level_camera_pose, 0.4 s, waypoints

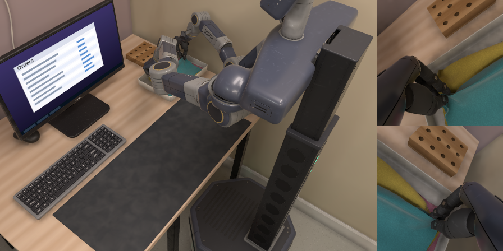R 15 1073 1418, 13 98 -16, -80 20 56, 0, tips 16 39 126, 25 49 125, 8 52 126, -10 43 56, -22 42 51. L -98 1074 1256, 19 98 -8, 80 -20 -56, 0, tips 14 -39 124, 24 -49 125, 2 -49 124, -11 -43 56, -22 -42 51. Base. Camera 1843, 3 74 67, 100 -4 0
R504768604513598484420520556000t500500500i500500500m500500500r500500500l500500500 L475768564519598492580480444000t500500500i500500500m500500500r500500500l500500500 B500500500

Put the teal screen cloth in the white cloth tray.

R503769605513598485420520556000t502525490i495490495m498489493r500498502l501500500 L475769564520598492580479444000t504480492i497508496m503506496r500501503l501501502
